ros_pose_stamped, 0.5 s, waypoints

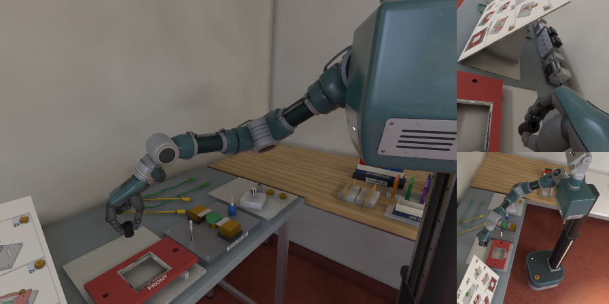R 607 41 99, 1 0 -100, 80 60 1, 15, tips 15 30 124, 24 61 126, 5 60 125, -10 42 56, -22 42 51. Base. Camera 185 488 477, 29 -91 -31, -95 -30 -1
pose: {position: {x: 0.6065, y: 0.0411, z: 0.0991}, orientation: {x: 0.446, y: 0.895, z: 0.002, w: 0.006}}
gripper: {position: 0.0153}
thumb: {thumb_x: 0.0154, thumb_y: 0.0301, thumb_z: 0.1241}
index: {index_x: 0.0236, index_y: 0.0606, index_z: 0.1259}
middle: {middle_x: 0.0055, middle_y: 0.0603, middle_z: 0.1251}
ring: {ring_x: -0.0101, ring_y: 0.0424, ring_z: 0.0558}
little: {little_x: -0.0220, little_y: 0.0422, little_z: 0.0506}
base: {forward: 0.0000, left: 0.0000, turn_left: 0.000}

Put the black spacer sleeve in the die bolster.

pose: {position: {x: 0.4776, y: -0.0644, z: 0.1117}, orientation: {x: 0.342, y: 0.940, z: 0.000, w: 0.002}}
gripper: {position: 0.0004}
thumb: {thumb_x: 0.0172, thumb_y: 0.0486, thumb_z: 0.1182}
index: {index_x: 0.0220, index_y: 0.0509, index_z: 0.1226}
middle: {middle_x: 0.0054, middle_y: 0.0523, middle_z: 0.1214}
ring: {ring_x: -0.0102, ring_y: 0.0426, ring_z: 0.0557}
little: {little_x: -0.0217, little_y: 0.0422, little_z: 0.0505}
base: {forward: 0.0000, left: -0.0001, turn_left: 0.000}
